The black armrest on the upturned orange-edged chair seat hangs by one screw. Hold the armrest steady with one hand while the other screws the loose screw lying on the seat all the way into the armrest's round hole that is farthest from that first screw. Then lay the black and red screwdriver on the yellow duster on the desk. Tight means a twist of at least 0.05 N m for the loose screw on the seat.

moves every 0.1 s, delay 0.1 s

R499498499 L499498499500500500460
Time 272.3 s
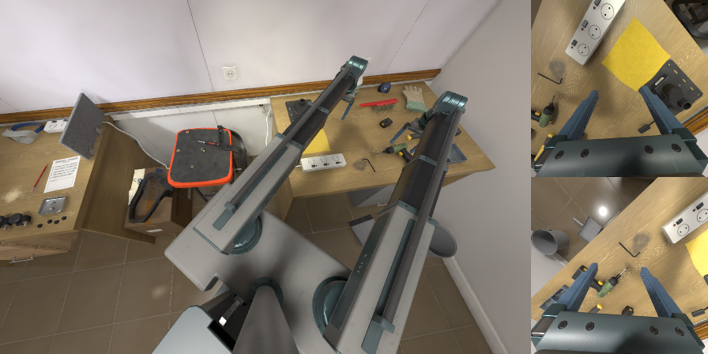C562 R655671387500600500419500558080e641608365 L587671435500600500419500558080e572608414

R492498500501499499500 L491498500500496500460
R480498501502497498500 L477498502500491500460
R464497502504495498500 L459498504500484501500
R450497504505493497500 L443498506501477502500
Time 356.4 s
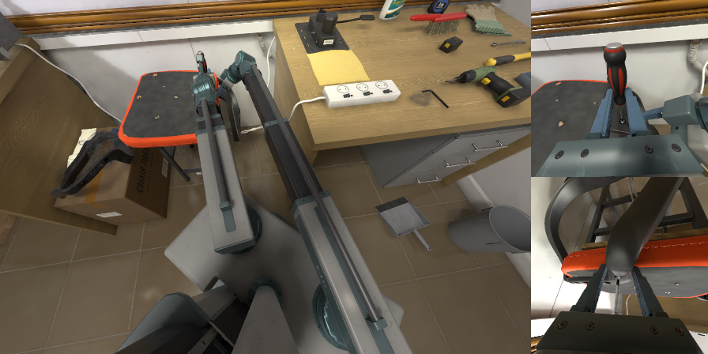C563 R441656447436574521472503404047e490609410 L435629451480530593598499521021e454609368

L501500501
L501500501499500500500
L500500500499501500500
L500500500499502500500
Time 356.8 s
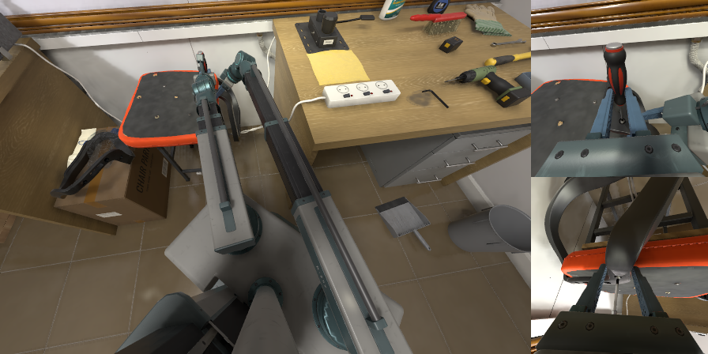C563 R441656447436574521472503404047e490609410 L435629451480532593598500521021e454609369

L500500500499504500500
L500501500498506500500
L500501500498507500500
L501501500499506500500
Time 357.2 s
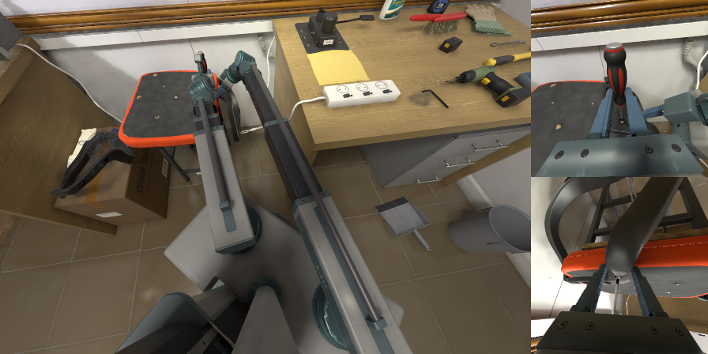C563 R441656447436574521472503404047e489609410 L435629451486532594599499515021e451609369

hold
hold
hold
L500499500499504500500
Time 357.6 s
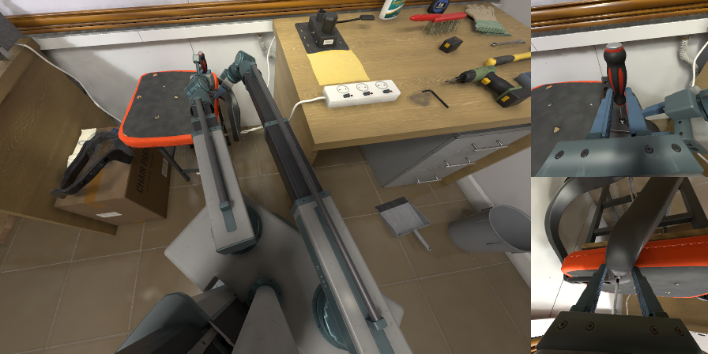C563 R441656447436574521472503404047e490609410 L435630451490533594599500511021e449609369

L501500500499509500500
L501500499499516500500
L502500499499522500500
L502500500499527501500
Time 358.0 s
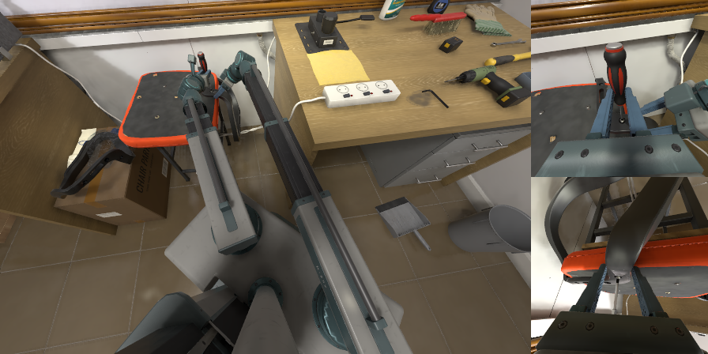C563 R441656447436574521472503404047e489609410 L435630451506533594600499494021e443609369

L503499499500530501500
L502499499500531501500
L502499499500531501500
L502499499500531501500
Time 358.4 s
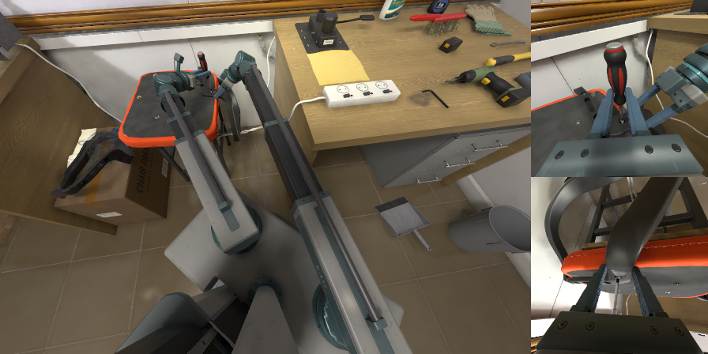C563 R441656447436574521472503404047e490609410 L436630451546533583588499452021e423609376

L502498498501531501500
L502498498501531501500
L501498498501531501500
L501498497501531501500
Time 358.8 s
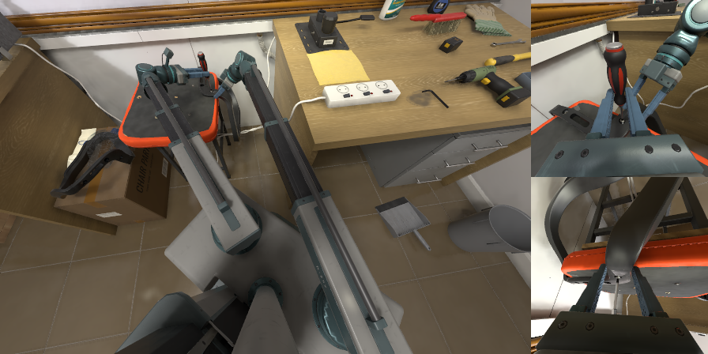C563 R441656447436574521472503404047e490609410 L437630451577533554558499418021e404609393

L501498497501530501500
L501498498500527501500
L500498498500522501500
L500498498501513500500
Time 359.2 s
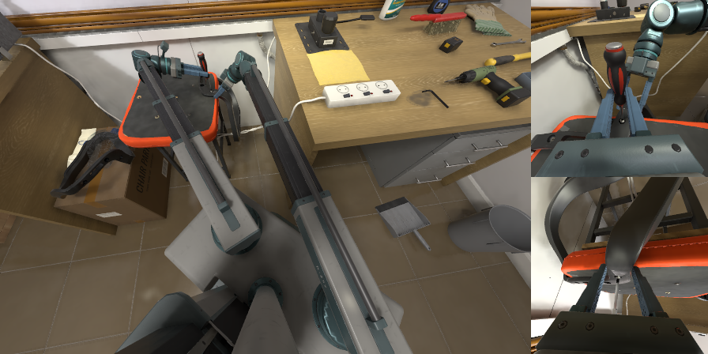C563 R441656447436574521472503404047e490609410 L437630450593533519520499402020e393609414

L499497499
L498494499501500499500
L498492499501496498500
L499493500501483498500
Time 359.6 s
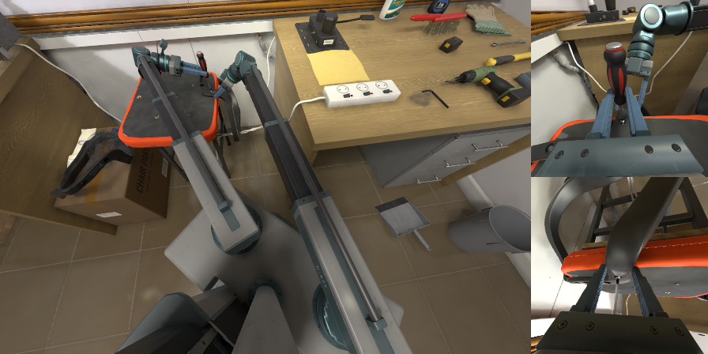C563 R441656447436574521472503404047e490609410 L437629450594531513514500401020e391609420

L500494500500469499500
L500496500500458500500
L499497501500451500500
L499497501500449500500
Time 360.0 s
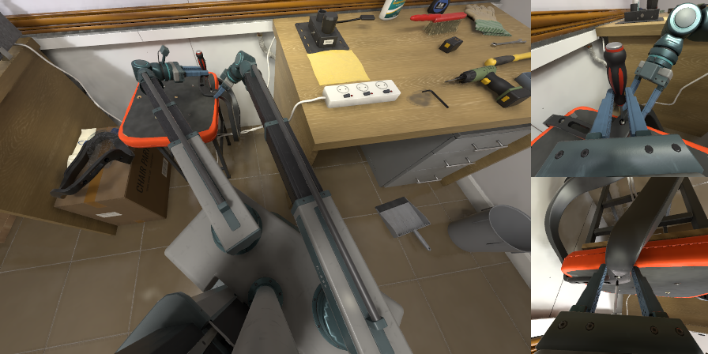C563 R441656447436574521472503404047e490609410 L436628450577530556559500419020e399609398

L499497501500450500500
L498498500500452500500
L498499499500454501500
L498497498500463501500
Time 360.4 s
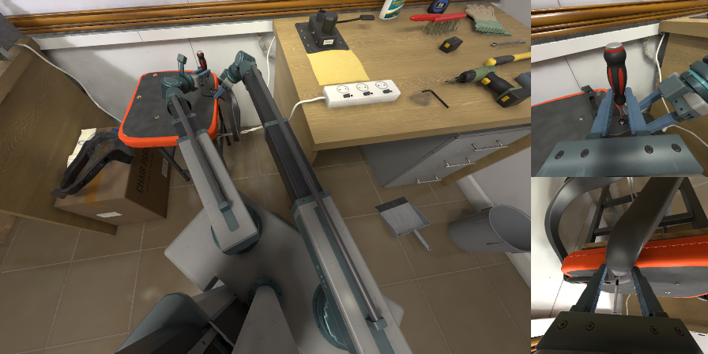C563 R441656447436574521472503404047e490609410 L436629451521531593598499478020e429609372

L499496498501474500500
L499497500500482500500
L500498500500486500500
L500498500500490500500
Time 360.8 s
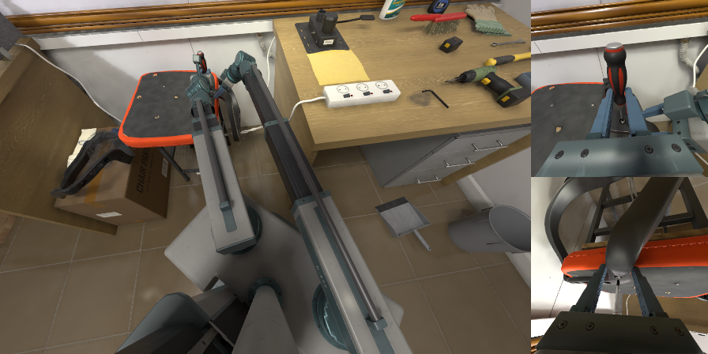C563 R441656447436574521472503404047e490609410 L435629451486530594599500515021e450609367

L500498500500495500500
hold
hold
L501499500499500500500
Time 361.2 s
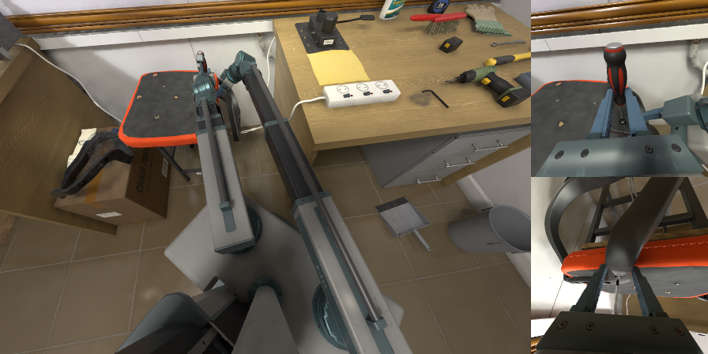C563 R441656447436574521472503404047e490609410 L435629451480530593598500521021e454609368

L500500500
L500500500
L500500500499501499500
L501500500499502499500
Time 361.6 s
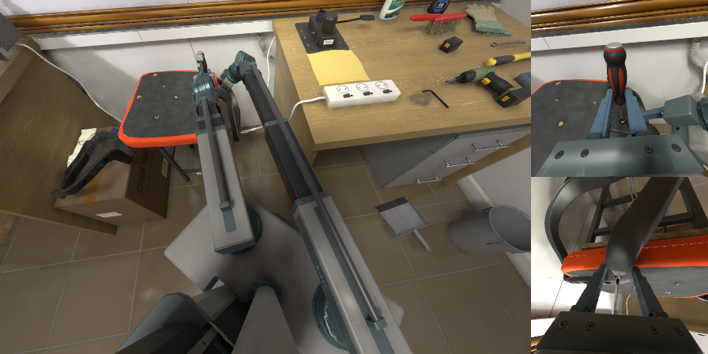C563 R441656447436574521472503404047e490609410 L435629451480532593598500521021e454609369

L500500500499504500500
L501500500499506500500
L501499500500507500500
L501498499500506500500
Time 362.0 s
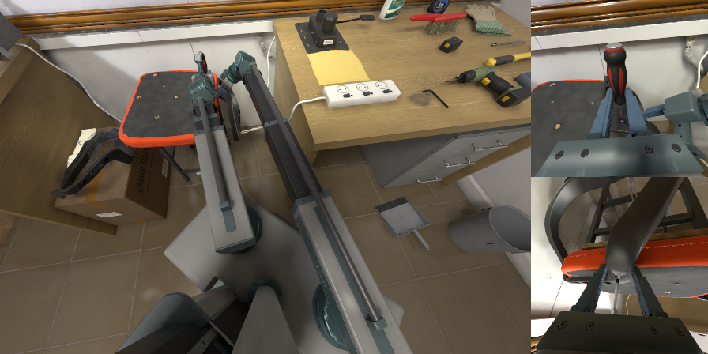C563 R441656447436574521472503404047e490609410 L435630451487533594599499514021e451609369

hold
hold
hold
L501499500499504500500
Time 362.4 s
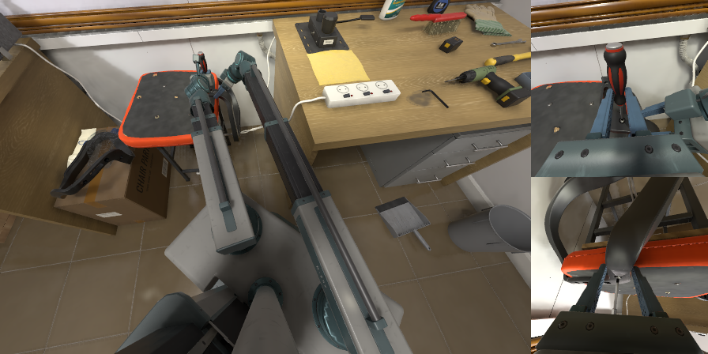C563 R441656447436574521472503404047e490609410 L435630451490533594599499511021e449609369

L501500500499509500500
L501500500499516500500
L502500500499522500500
L502500500499527501500
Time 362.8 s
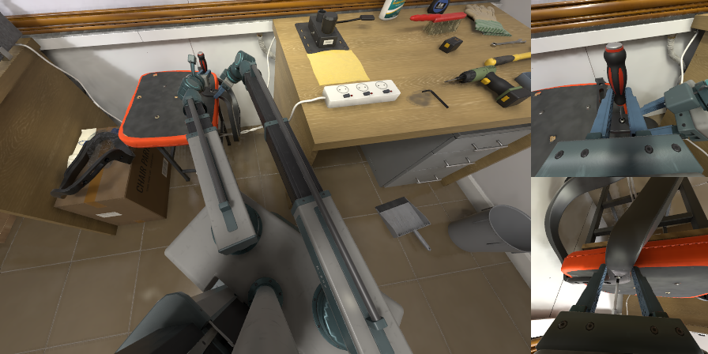C563 R441656447436574521472503404047e489609410 L435630451511533594599499489021e439609370

L503499499500530501500
L502499499500531501500
L502499499500531501500
L502499499500531501500
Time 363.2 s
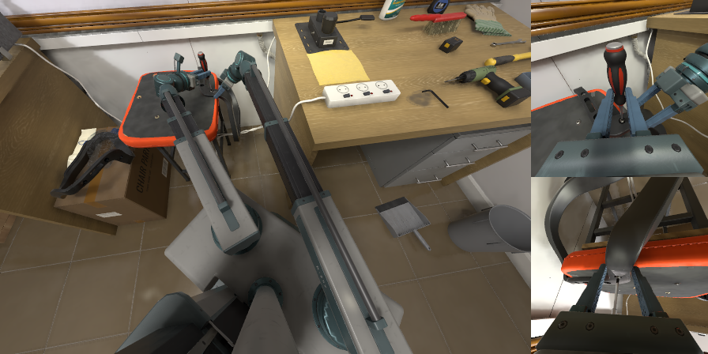C563 R441656447436574521472503404047e490609410 L436630451550533580585499447021e418609379

L502498498500531501500
L502498498500531501500
L501498498501531501500
L501498498501531501500
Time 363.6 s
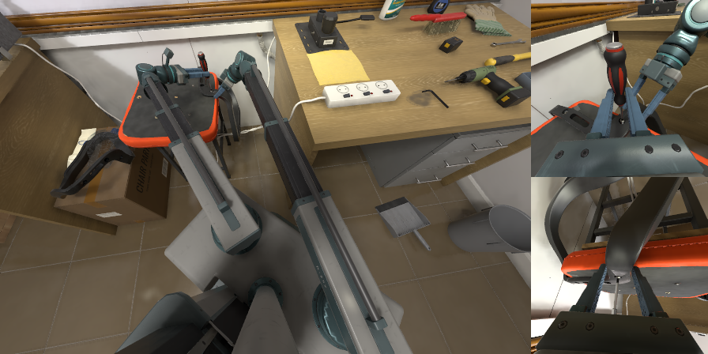C563 R441656447436574521472503404047e490609410 L437630451577533554558500418021e404609393

L500498498500530501500
L500498498500526501500
L500498498501522501500
L500498498501513501500
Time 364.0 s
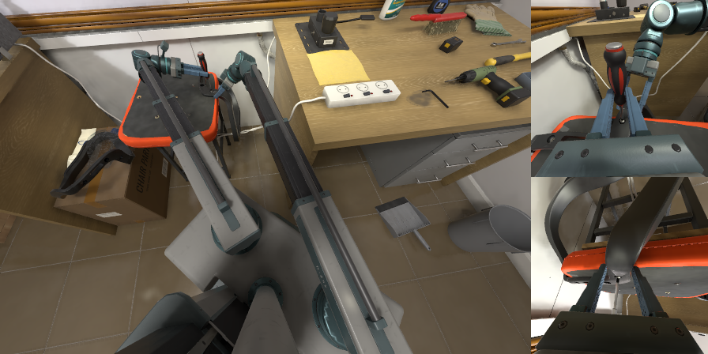C563 R441656447436574521472503404047e490609410 L437630450593533518520499402020e393609414

L499497499501504500500
L498494499501499499500
L497492499501496498500
L499493500501483498500
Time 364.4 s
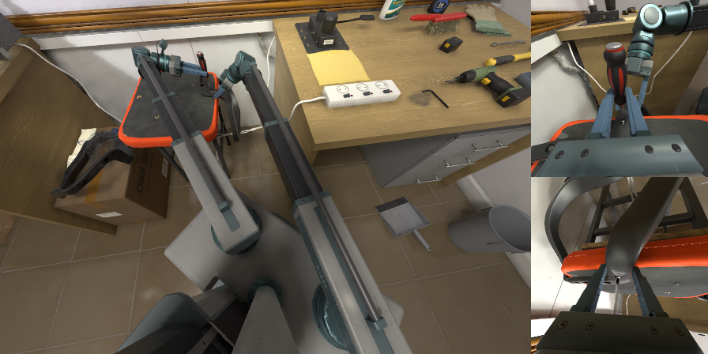C563 R441656447436574521472503404047e490609410 L436629449594531514515500401020e391609419

L500494501500469499500
L500496501500458500500
L500497501500451500500
L500498501500449500500
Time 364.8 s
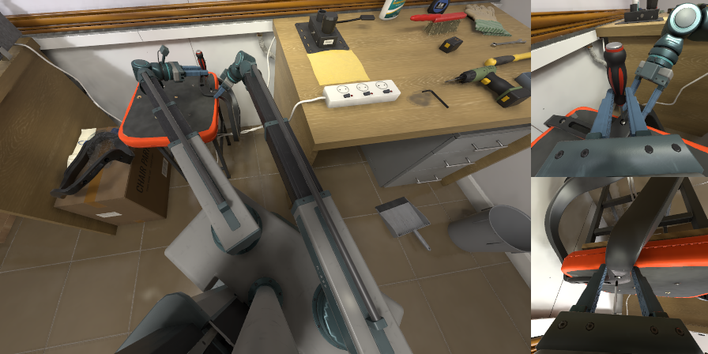C563 R441656447436574521472503404047e490609410 L436628450578530556558500419020e399609399

L499498500499449500500
L497498500499451500500
L497499499500454500500
L498497499500463501500
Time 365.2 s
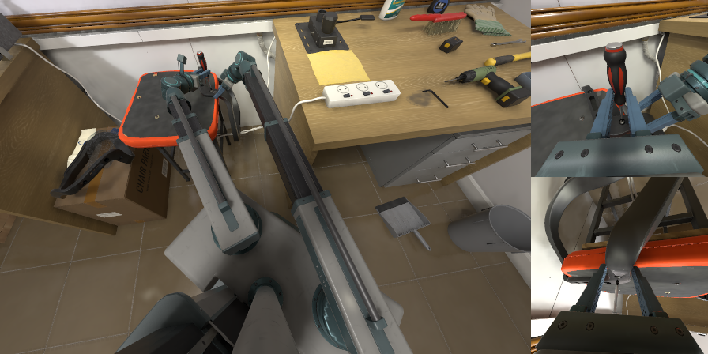C563 R441656447436574521472503404047e490609410 L435629451521531593598499478020e429609372

L499496499501474501500
L500497499500481500500
L500498500500486500500
L500498500500490500500
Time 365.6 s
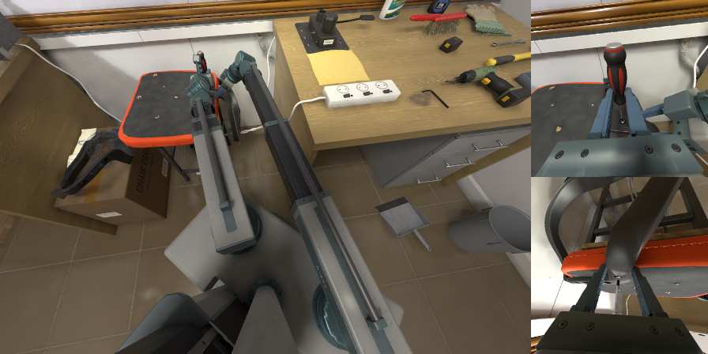C563 R441656447436574521472503404047e490609410 L435629451486530594599500515020e450609367

hold
hold
hold
L501500500499500500500
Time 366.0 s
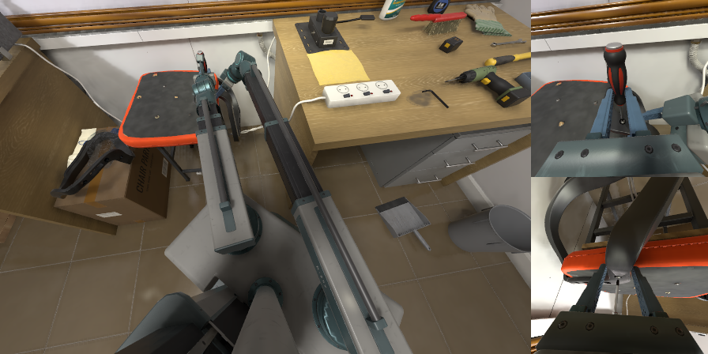C563 R441656447436574521472503404047e490609410 L435629451480530593598500521020e454609368

L501501501
L501500501499500499500
L500500500499501500500
L500500499499502500500
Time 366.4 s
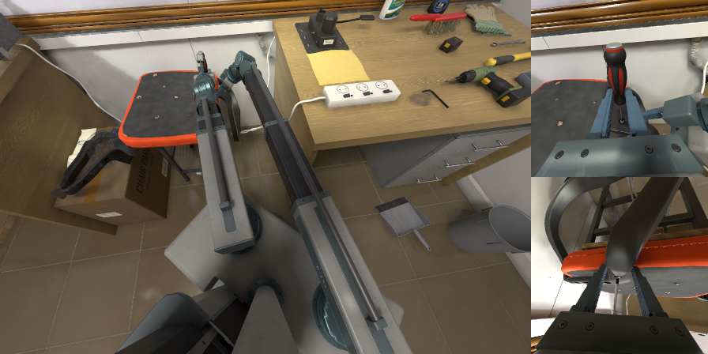C563 R441656447436574521472503404047e490609410 L435630451480532593598500521021e454609369

L500499500499504499500
L500500500499506500500
L501499500499507500500
L501499499500506500500
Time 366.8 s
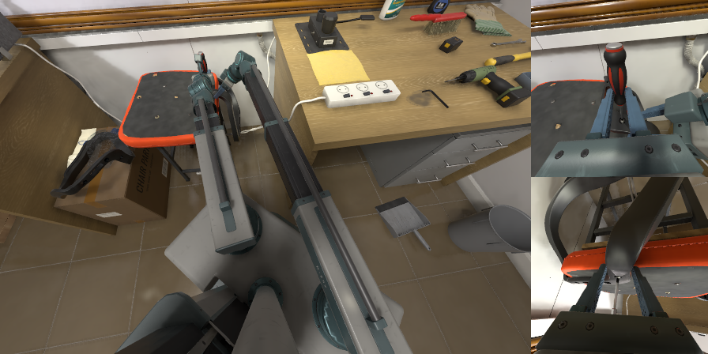C563 R441656447436574521472503404047e490609410 L435630451486533594599499515021e451609369

hold
hold
hold
L501499500499504500500
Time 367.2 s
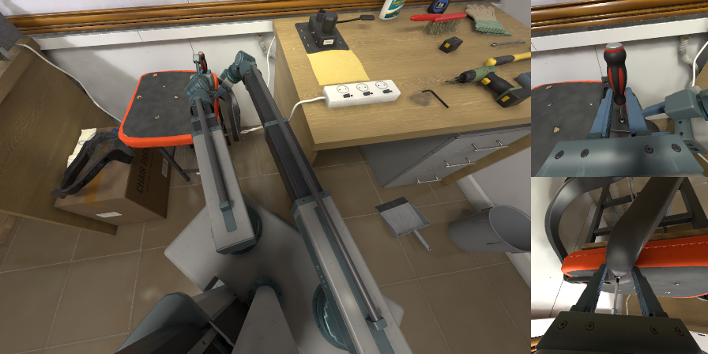C563 R441656447436574521472503404047e490609410 L435630451490533594599500511020e449609369

L501500500499509500500
L501500500499516500500
L502500500499522500500
L502500500499527500500
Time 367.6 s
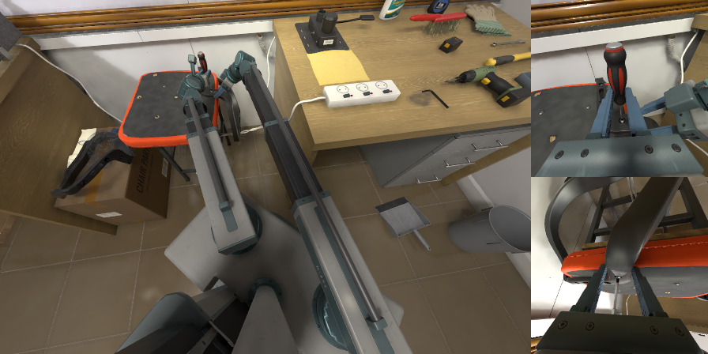C563 R441656447436574521472503404047e489609410 L435630452506533594600499494021e443609369

L503499499500530501500
L503499499500531501500
L502499499500531501500
L502499499500531501500
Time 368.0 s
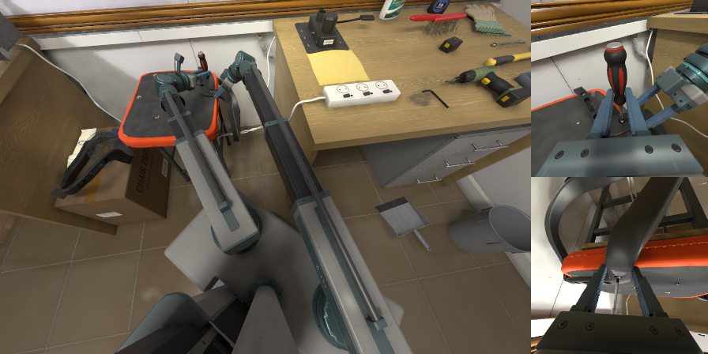C563 R441656447436574521472503404047e490609410 L436630451545533583588499452021e423609376

L502499498500531501500
L502499498500531501500
L501498498500531501500
L501498498501531501500
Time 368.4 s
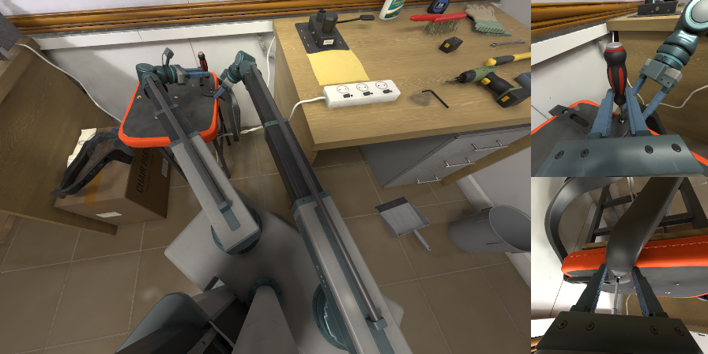C563 R441656447436574521472503404047e490609410 L437630451577533554558499418020e404609393

L501498497501530501500
L500498498500527501500
L500498498500522501500
L500498499500513500500
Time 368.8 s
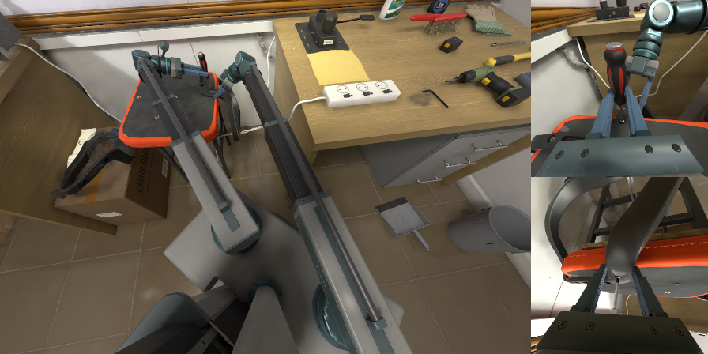C563 R441656447436574521472503404047e490609410 L437630450593533518520499402020e393609414

L499497499
L498494499501499499500
L497492499501495498500
L498493500501483498500
